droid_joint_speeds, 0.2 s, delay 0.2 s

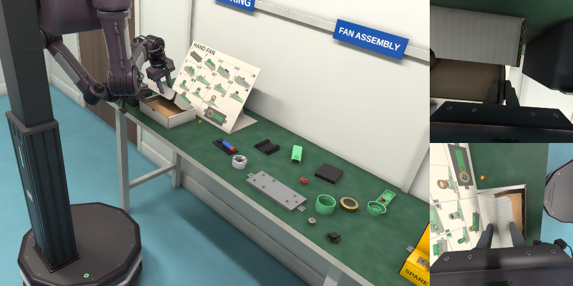R joints 3 5 -47 95 40 -79 -83, 434 -17 147, 30 0 -95, -95 0 -30, 34. L joints 0 14 -71 63 67 -1 40, 442 97 99, 98 3 -18, -4 100 -2, 14. Torso joints 891. Base. Camera -482 -1191 829, 62 58 -53, 72 -69 9

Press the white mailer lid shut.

[0.00, 0.00, -0.01, 0.00, 0.00, 0.00, 0.00, 0.78, -0.05, 0.04, -0.02, 0.08, 0.04, 0.01, -0.03, 0.87, 0.000, 0.000, 0.000, 0.00]
